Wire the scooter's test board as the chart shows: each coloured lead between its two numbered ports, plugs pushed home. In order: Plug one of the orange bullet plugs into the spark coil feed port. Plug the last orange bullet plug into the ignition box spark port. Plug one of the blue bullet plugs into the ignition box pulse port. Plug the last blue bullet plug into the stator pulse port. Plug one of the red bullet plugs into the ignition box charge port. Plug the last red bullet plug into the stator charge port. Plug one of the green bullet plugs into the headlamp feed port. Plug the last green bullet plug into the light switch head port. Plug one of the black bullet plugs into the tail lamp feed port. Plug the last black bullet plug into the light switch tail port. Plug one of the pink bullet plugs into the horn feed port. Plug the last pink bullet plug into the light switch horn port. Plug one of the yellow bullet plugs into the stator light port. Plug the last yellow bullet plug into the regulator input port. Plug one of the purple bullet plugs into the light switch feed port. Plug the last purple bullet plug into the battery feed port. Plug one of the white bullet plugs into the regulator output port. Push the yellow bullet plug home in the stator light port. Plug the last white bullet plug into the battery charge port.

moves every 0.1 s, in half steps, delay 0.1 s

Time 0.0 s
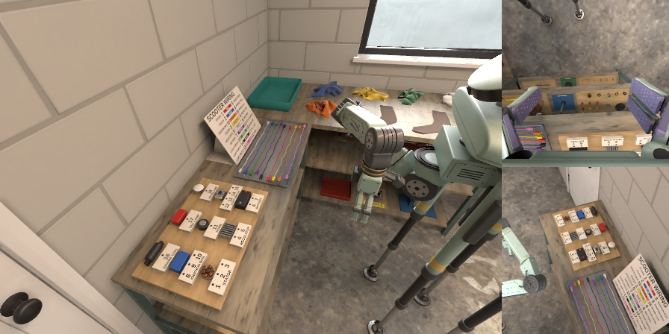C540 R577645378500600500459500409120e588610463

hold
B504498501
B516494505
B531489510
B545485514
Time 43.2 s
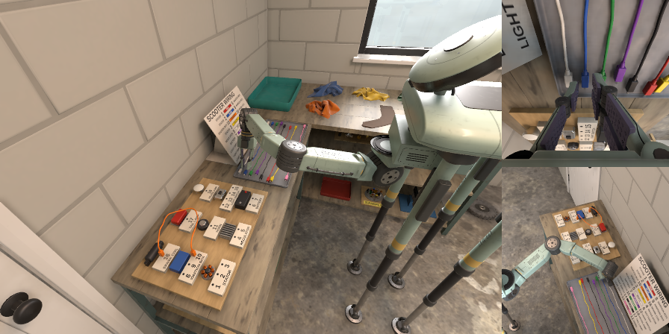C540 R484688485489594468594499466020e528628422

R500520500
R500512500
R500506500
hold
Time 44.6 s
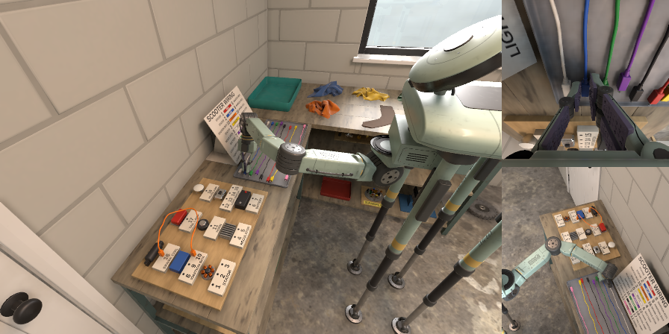C540 R485691485489594468594500466012e528629422

R498466494505498502500e503490486
R494442483510492505500e508476469
R490422472515486507500
R485410454523482511500
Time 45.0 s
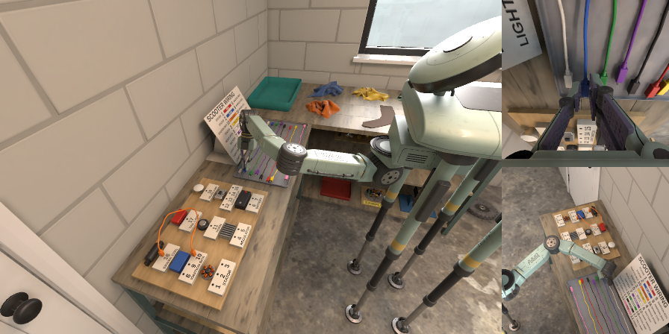C540 R484685484488595471595503468012e528627419

R480406441528478511500
R475412433530476512500
R473416427530476512500
R471420423530476512500
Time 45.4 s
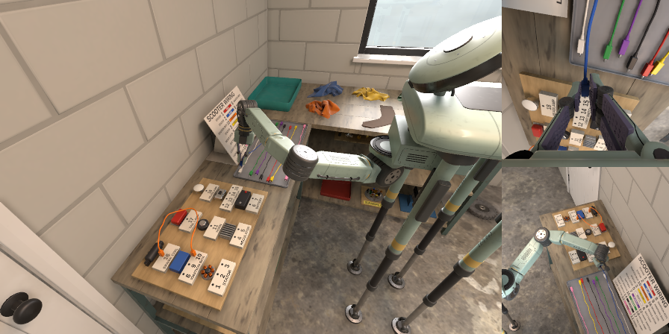C540 R479664471482598490598517487012e535619397

R473424421530476512500
R470430413531476514500
R468438407529476515500
R466448402531476514500
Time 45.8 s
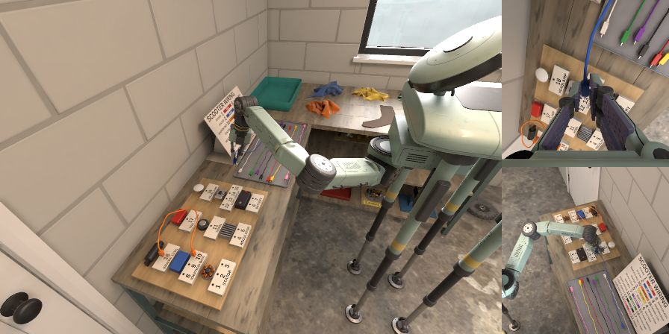C540 R474649454473596507596527508012e544618379

R465458400530478512500
R464474398530478512500
R463482394529476515500
R464492392531476514500e545554432
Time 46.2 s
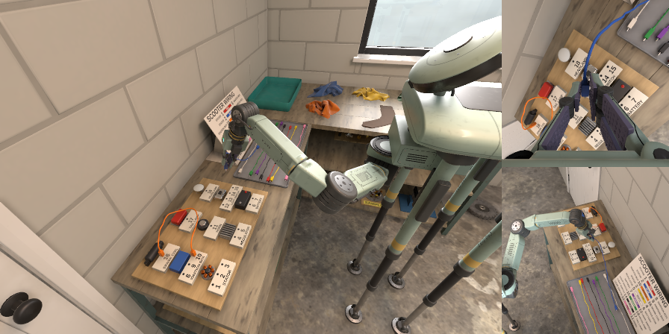C540 R466641433462590522590531530012e554624364

R465496389531476514500e544560439
R465502389531476514500
R470502392529476515500
R473502388529476515500
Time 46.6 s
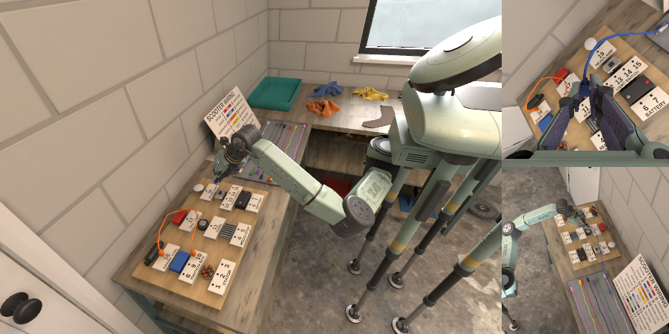C540 R459641410448579533580531551012e563636353

R475502388531476514500
R477506387531476514500
R480510390528476513500
R481520392528476513500
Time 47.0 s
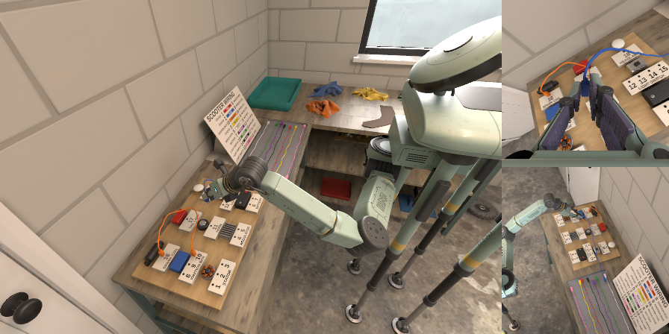C540 R455642387435566538567525570012e572647346

R483530396531476514500
R483548404531476514500
R486564416531476514500
R488582434528476513500
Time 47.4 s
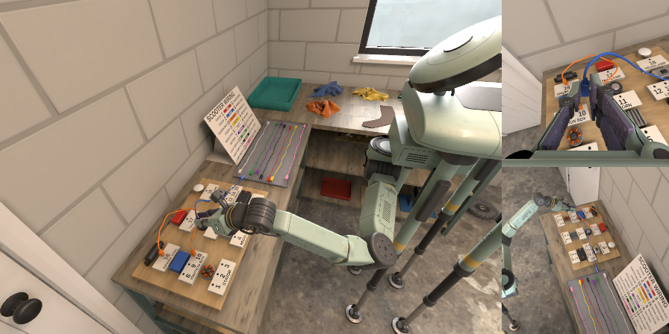C540 R451649366423550539552514584012e579663344

R486596445526478514500
R479596465521482511500
R469588480515486507500
R459568494510492503500
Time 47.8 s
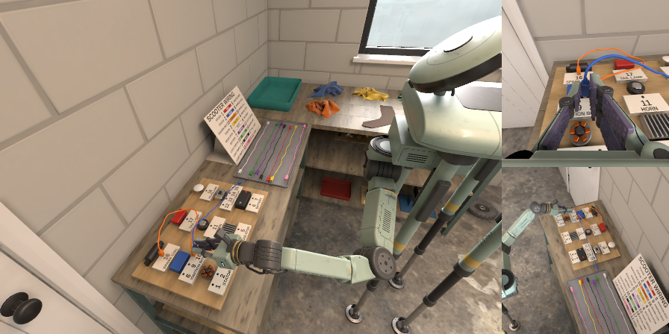C540 R448665357415538536540503592012e583677346

R456546503
R464524507
R477510506
R491502503
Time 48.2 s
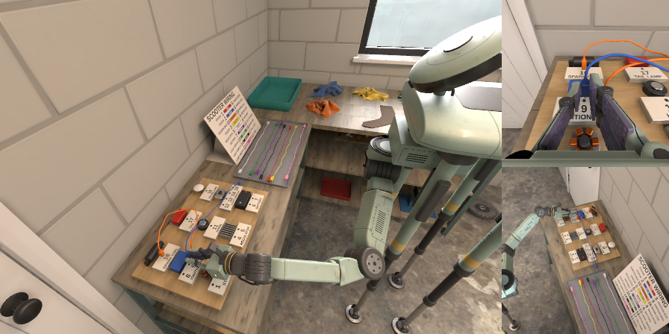C540 R440676357413535535537499593012e579682350

R496500501
hold
hold
hold
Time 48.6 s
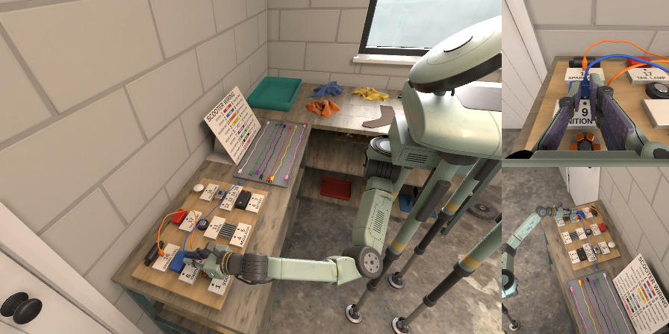C540 R439677357413535534536499593012e577682350

hold
hold
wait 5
R502508499501500502500
R504518499501500504500
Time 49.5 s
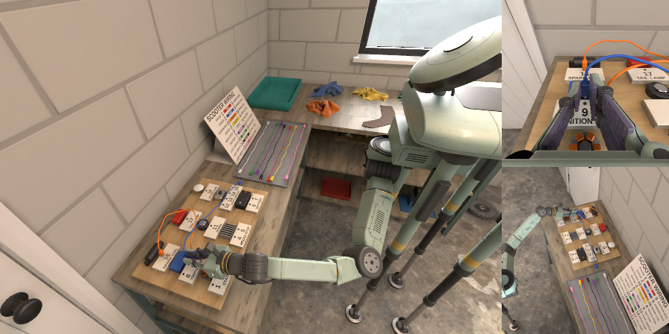C540 R439677357413535534536500593012e578682350

R504522499
R502522499
R500522500
R498526501
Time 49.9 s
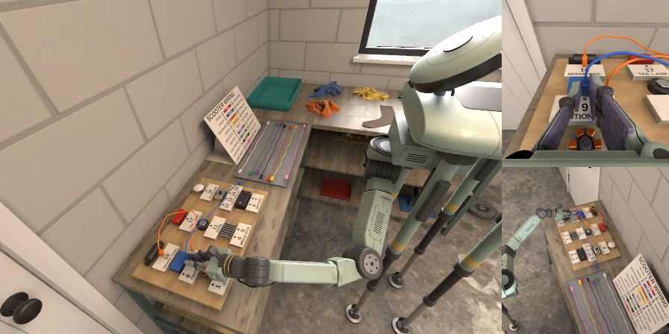C540 R439681357412533534536500593012e579686351

R498526501
R498530501
R498528501
hold
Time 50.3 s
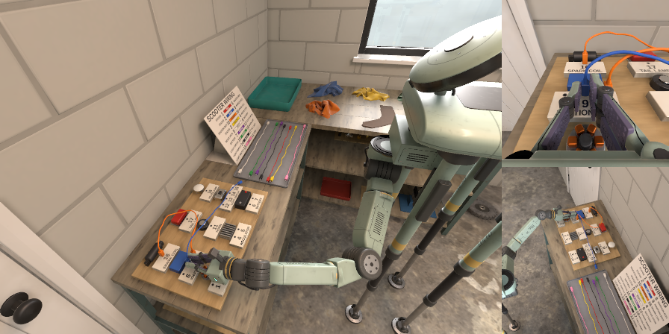C540 R440683356411531534536500593012e579688352

R497512503
R497502503
R497500503
hold
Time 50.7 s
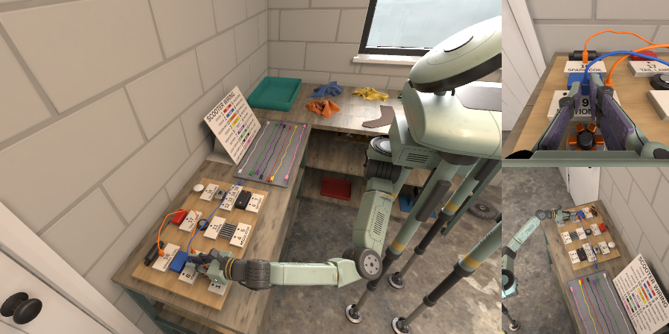C540 R440683356412532534536500593012e579687352

hold
R499502503
R500502500
R500504500
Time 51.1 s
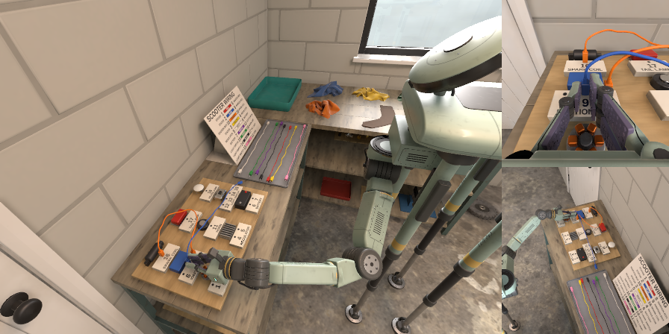C540 R440683356412533534536500593012e579686351

R500506500500500500510
R500506500500500500508
hold
hold
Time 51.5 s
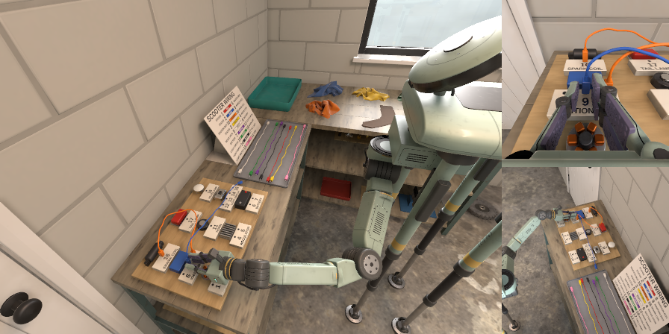C540 R440684356412533534536500593020e579687352

hold
R500498500
R498496501
R494492502
R491488503
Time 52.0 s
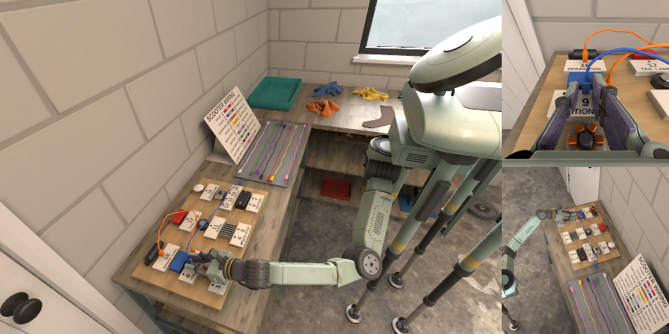C540 R439683357412533534536500593020e579686352

R494490502
R498494501
hold
hold
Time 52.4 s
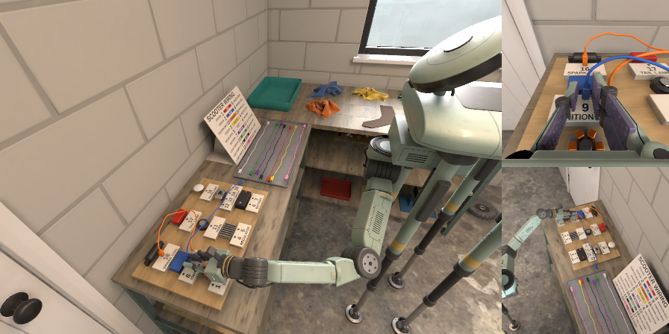C540 R438681357412533534536500593020e578685351

R500500500500500500487
hold
hold
hold
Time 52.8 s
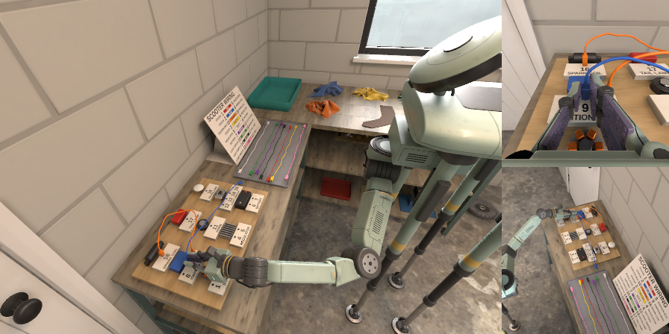C540 R438681357412533534536500593013e578685351

hold
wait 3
R500508500499500498500
R500514500498500494500
R498522501497500493500
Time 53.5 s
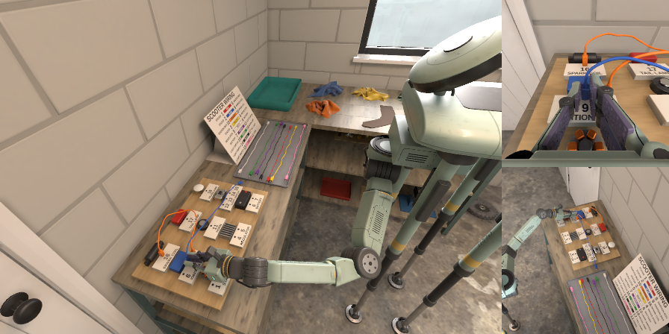C540 R438681357412534534536500593012e578685351

R498528501497500491500
hold
R498522501
R500508500
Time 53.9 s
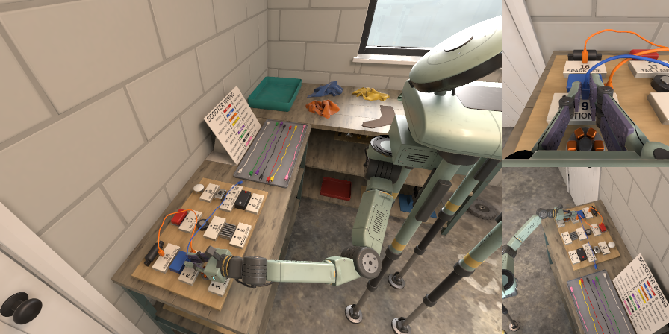C540 R438682357413536534536500593012e577684351

R500496500
R500494500
hold
hold
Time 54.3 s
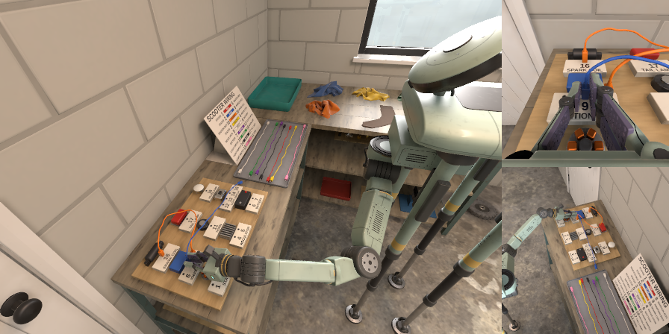C540 R438682357414538534536500593012e577683351

R500498500500500500510
R500500500500500500508
R500502500
hold
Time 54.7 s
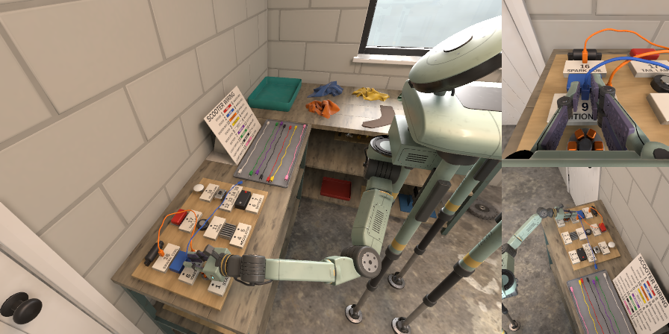C540 R438682357414538534536500593019e577682351

hold
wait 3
R513496495
R526486490
R548470484
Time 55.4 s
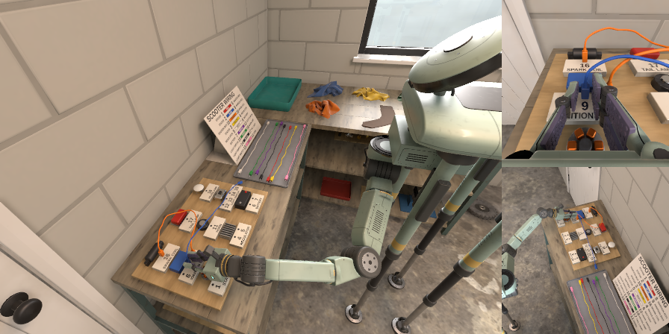C540 R440682357414538533536500593020e579683350

R558454485500500500500
R559434491501496497500
R544418505502492493500
R527408522504486488500
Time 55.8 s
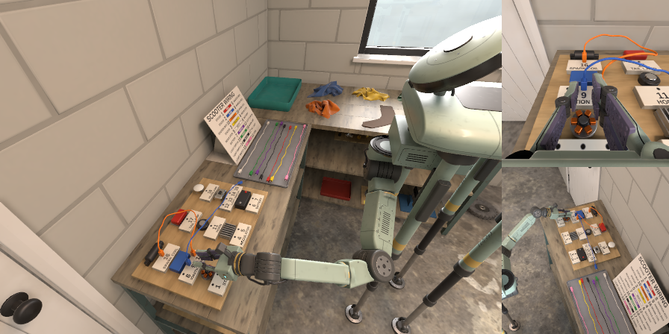C540 R451671354413539532534499594020e587679345

R517406534506480483500
R512416549507474478500
R511430558506472476500e478418491
R515444574506470476500
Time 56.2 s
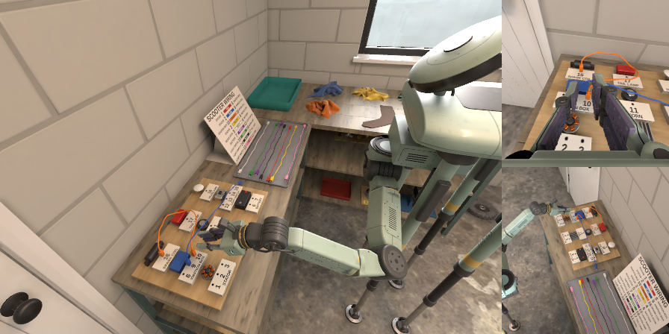C540 R454654362415549520519492598020e586663341

R516458584508470476500
R518476589508470476500
R518486594508470476500
R518494596508470476500
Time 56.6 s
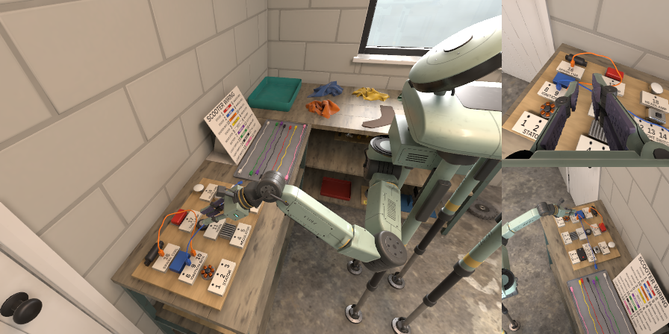C540 R458646379422562505495486599020e577647343

R520498595508470476500
R522502599508470476500
R521502597508470476500
R520500599508470476500
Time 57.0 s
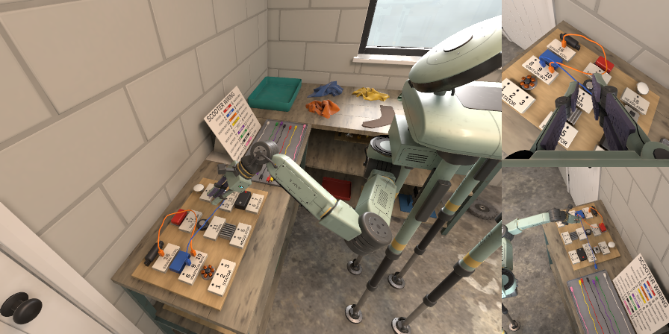C540 R461646396432573495475483595020e568638349

R520500599507470474500
R522502599507470474500
R521502597508470476500e441446582
R522502599508470476500e450442585
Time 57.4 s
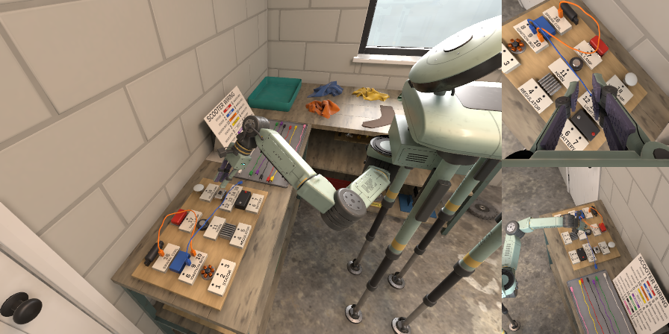C540 R466646419450585485450485585020e551625367

R522502599508470476500
R522508599508470476500
R520518593506470476500
R519530591506470476500e464482586
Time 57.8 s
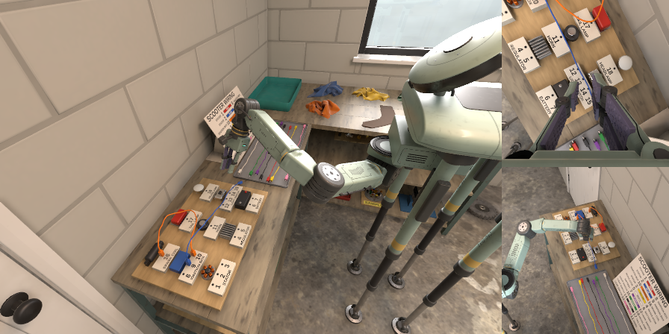C540 R470647439469593481430491571020e540619385

R519542585508470476500e469490578
R517556575508470476500e471510566
R514570561509470478500e475516554
R510580550509472478500e478524544
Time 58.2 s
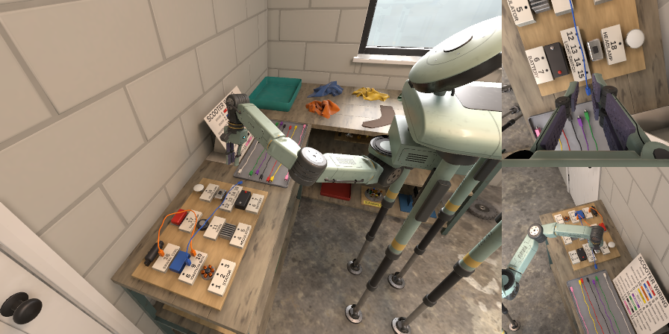C540 R474657456490598481416502554020e534619400

R508580540508474480500e480532533
R507574530507480485500e485524523
R505562519505486490500e490514514
R504544511
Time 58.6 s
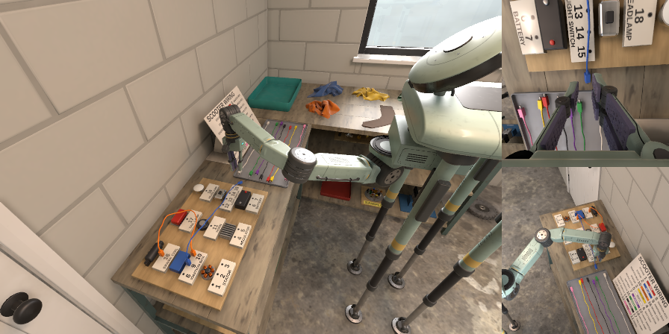C540 R475671463505599485409510541020e532623405

R502526506501498497500
R501512502
hold
hold
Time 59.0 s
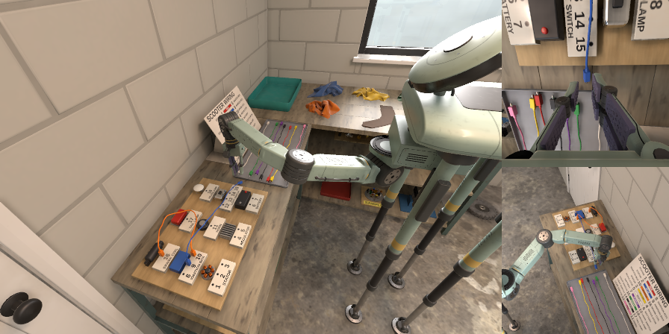C540 R476677465508599486408513538020e531625406

hold
R500512500495500504503
R499526498491500505500
R500542496488502509500
R499548492486502509500
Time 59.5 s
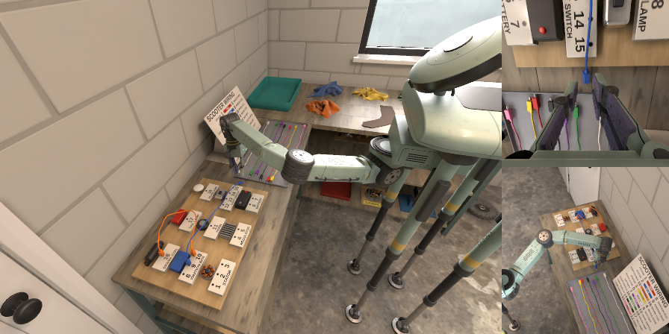C540 R476681464505598482408512537023e531626406

R500544489
R498532488497500503500
R498518488
R499510492
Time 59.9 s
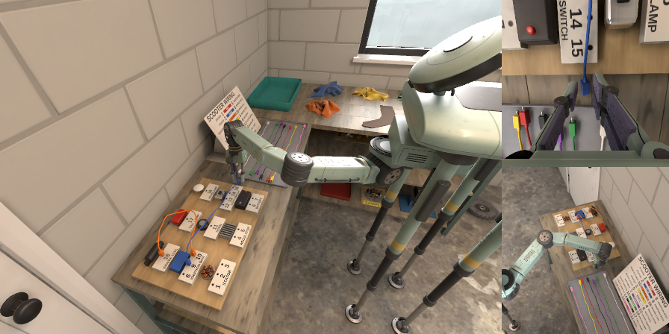C540 R476689462501597477408510538023e530628404

hold
hold
R500500500498500501484
hold
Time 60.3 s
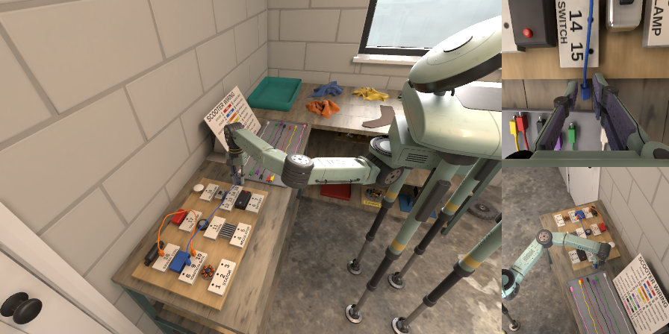C540 R476690461501597477408510538023e530628404

hold
hold
hold
hold
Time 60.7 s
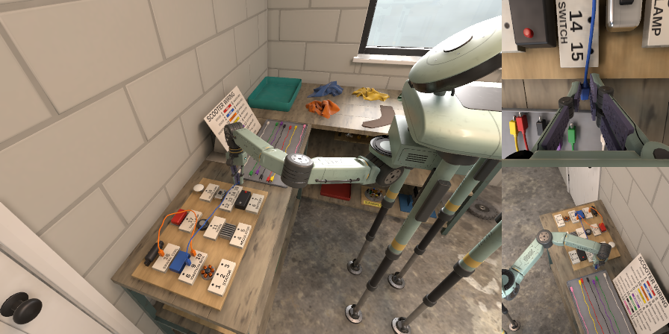C540 R476690461501597476408510537013e530628404

hold
hold
R499486496
R496470489501504502500
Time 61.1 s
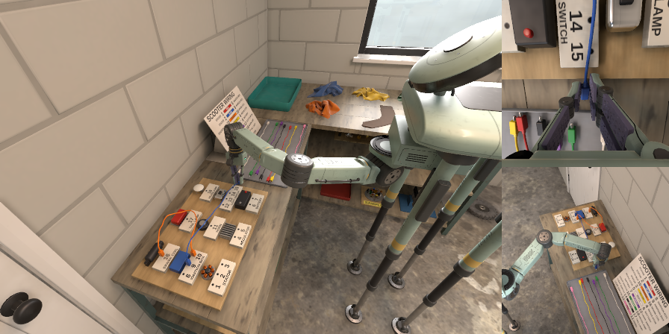C540 R476690461501597476408510538012e530628404

R495446474498510507500
R495428459496516512500
R496416444494522517500
R496414433495528521500
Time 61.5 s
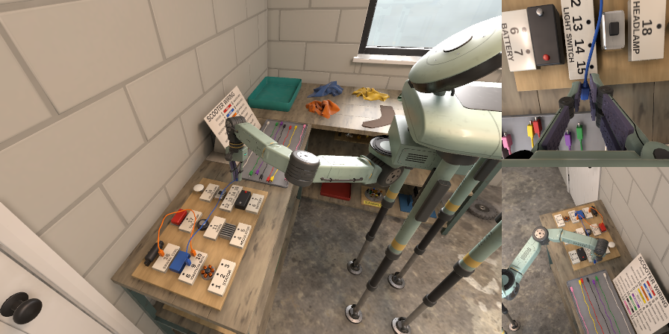C540 R475676453490596475412503547012e535619397

R497416424493532522500
R498420420493530522500e556462422
R498424415491530522500e555490413
R497428412494530524500e558502410
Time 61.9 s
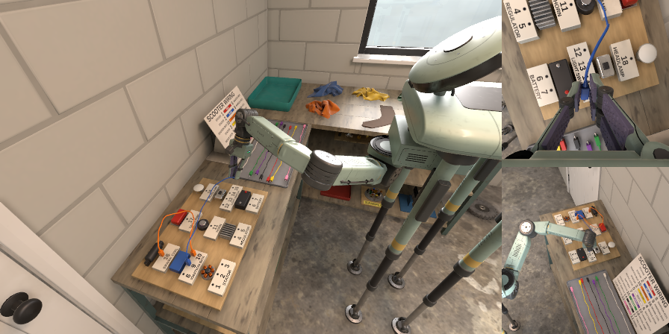C540 R474661439471592475423493563012e544612385

R497436412493530522500e565504412
R499440404492532524500e567524409
R499450400492532524500e570540408
R497458394494530524500
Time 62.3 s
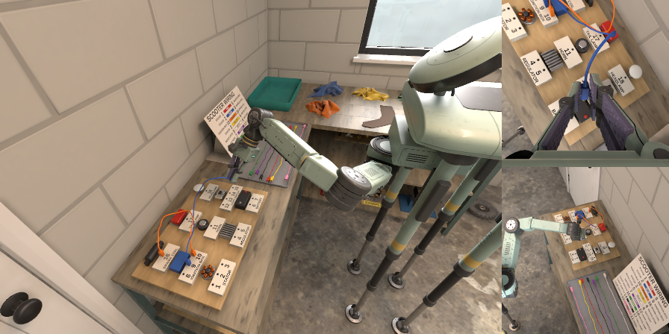C540 R474646418448583480444484581012e561616361

R499470394493528522500
R500480391493530522500
R499488387494532524500
R498494386494530524500
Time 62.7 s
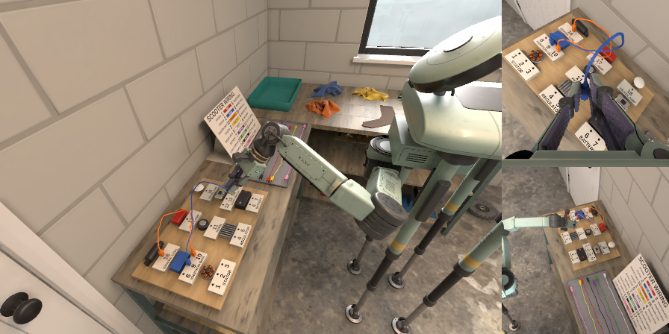C540 R474641395433573490466481592012e579626345

R498498390494530524500
R498502392494530524500
R499504387494530524500
R499508389494530524500
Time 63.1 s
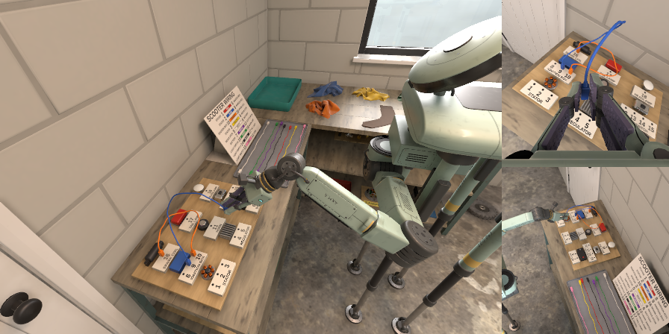C540 R474641373421561503489481598012e596643337

R499516389494530524500
R500526396493528522500
R499548406493530522500
R498566426494530524500
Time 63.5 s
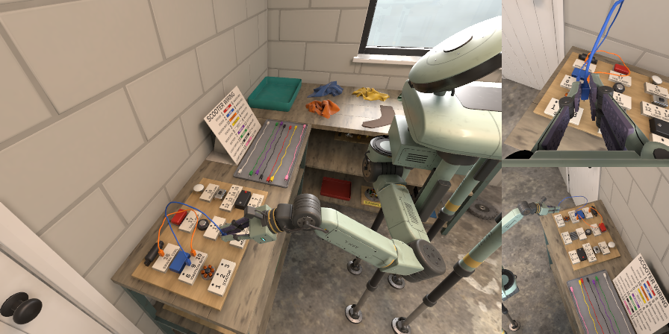C540 R474646351414548518513486598012e605661336

R496586450494528524500
R493598470493526522500
R485596493494520517500
R474588505495516510500
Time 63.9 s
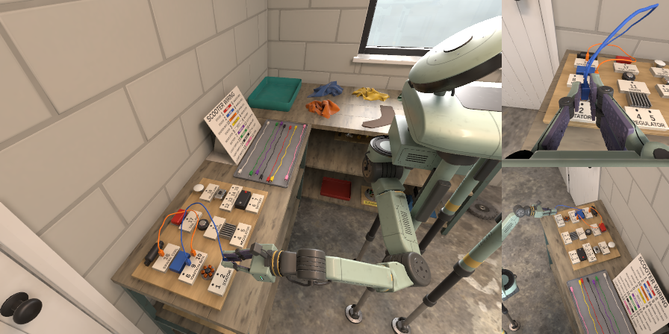C540 R473663344412537531531492595012e606677340

R463568514
R459546517
R467524514498500501500
R478510510
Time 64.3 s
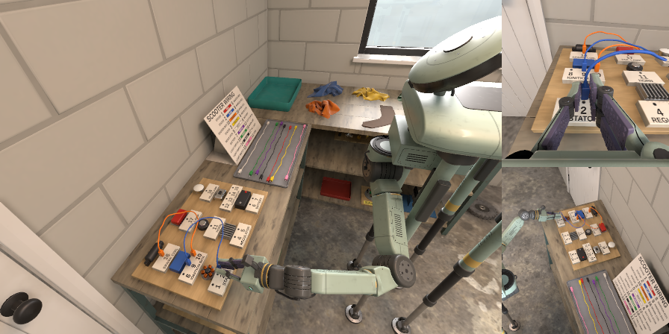C540 R466675347413534536536494593012e602686344

R489502504
hold
hold
hold
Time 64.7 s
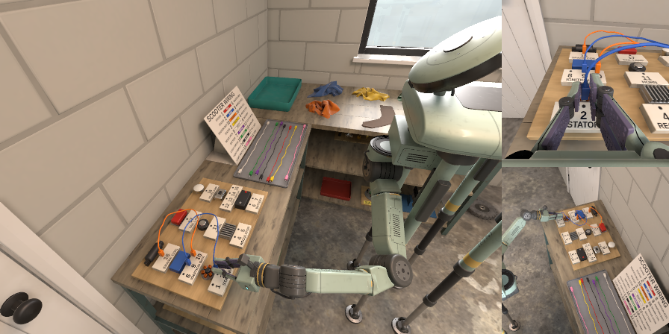C540 R463676347413534535536495593012e599687344

hold
hold
hold
hold
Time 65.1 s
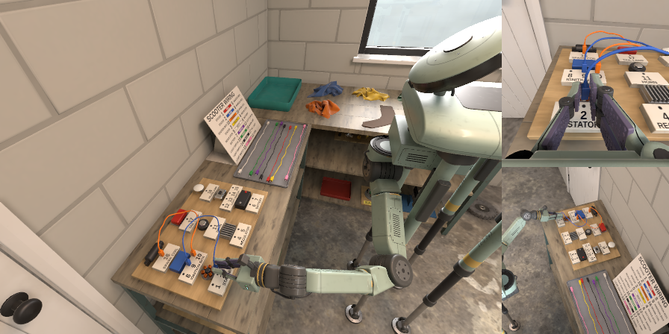C540 R464676347413534535536495593012e599687344

R500508500
R502518499
R502524499
R502522499
